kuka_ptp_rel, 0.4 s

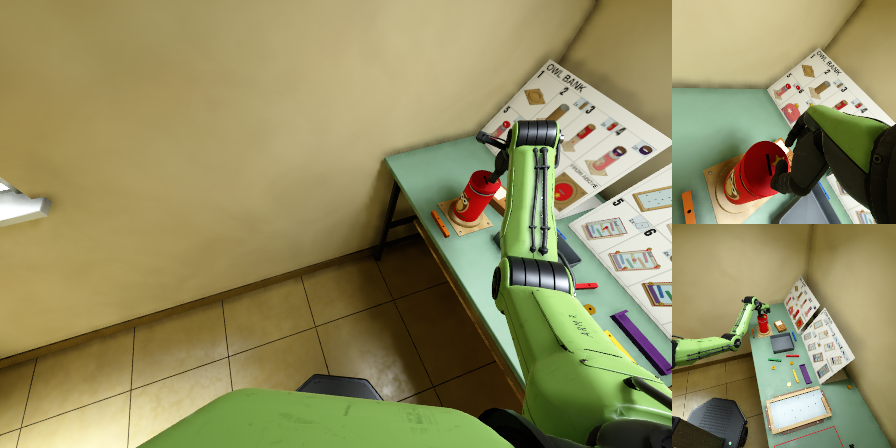R joints 42 18 66 -74 22, 683 -363 176, 1 0 -100, 86 -51 1, 13, tips 18 27 106, 17 66 108, 6 44 74, -10 40 66. Torso joints 759. Base. Camera 121 6 722, 56 5 -83, 9 -100 0

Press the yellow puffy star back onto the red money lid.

PTP_REL {A1 -0.67, A2 -0.33, A3 -2.05, A4 2.67, A5 0.00}
GRIP(12.4)
